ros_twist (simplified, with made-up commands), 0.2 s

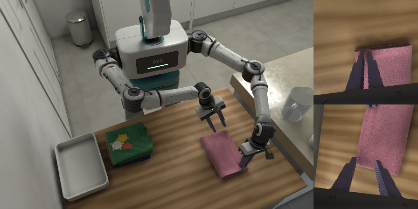R 417 233 912, 24 36 -90, 10 -93 -35, 45. L 605 288 832, 7 -15 -99, 11 -98 16, 9. Base. Camera 1001 -236 1952, -61 16 -78, 28 96 -2

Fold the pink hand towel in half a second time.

right_twist: {linear: {x: 0.000, y: 0.000, z: 0.000}, angular: {x: 0.00, y: 0.00, z: 0.00}}
right_gripper: {position: 0.045}
left_twist: {linear: {x: -0.001, y: -0.012, z: 0.003}, angular: {x: 0.01, y: 0.01, z: 0.00}}
left_gripper: {position: 0.006}
cmd_vel: {linear: {x: 0.000, y: 0.000}, angular: {z: 0.00}}
